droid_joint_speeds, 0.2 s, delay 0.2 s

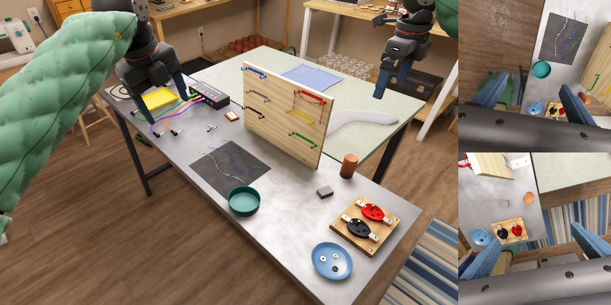R joints 138 83 -109 106 104 -116 25, 574 -623 337, 0 0 -100, 0 -100 0, 110. L joints 105 10 -77 70 -76 99 -116, 845 -144 368, 0 -19 -98, 0 -98 19, 82. Torso joints 565. Camera 358 76 687, 58 -46 -67, -65 -76 -5

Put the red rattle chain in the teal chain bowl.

[0.00, 0.00, 0.00, 0.00, 0.00, 0.00, 0.00, 0.00, -0.26, 0.01, 0.20, 0.27, -0.02, -0.59, 0.19, 0.41, 0.000]
